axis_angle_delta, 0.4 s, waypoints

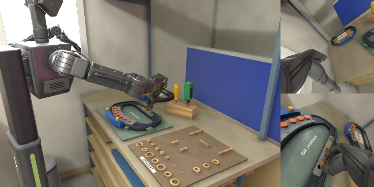R 580 -174 70, -23 -15 -96, 35 91 -22, 11, tips 13 26 104, 21 49 105, 5 51 104, -9 36 47, -18 35 43. L 383 401 367, 0 0 -100, -100 0 0, 81, tips 13 10 103, 18 -89 104, 3 -90 105, -11 -90 102, -24 -88 86. Base. Camera -292 -1077 609, 62 71 -33, 75 -66 -2

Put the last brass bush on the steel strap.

right position: 0.1 0.0 -0.7; rotation: 0.99 0.13 0.00 2.1; gripper: 0.0; thumb: 0.0 0.8 -0.2; index: -0.1 -0.3 -0.1; middle: 0.0 -0.5 -0.2; ring: 0.0 0.0 0.0; little: 0.0 0.0 0.0
left position: 0.0 0.0 0.0; rotation: 1.00 -0.02 0.04 0.1
base: 0.0 0.0 0.0
